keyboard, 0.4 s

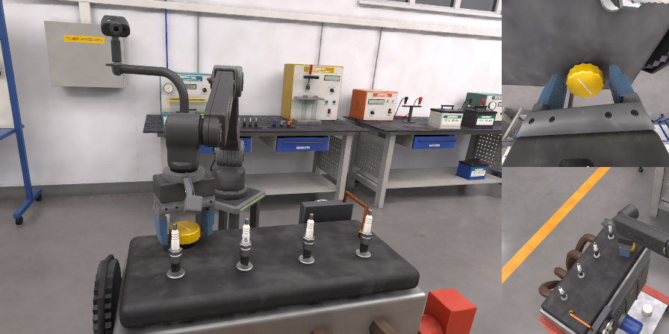R -105 302 551, 0 100 0, -88 0 -48, 72. Camera 330, 2 30 95, 100 -5 0

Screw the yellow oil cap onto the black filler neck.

> r19 z16
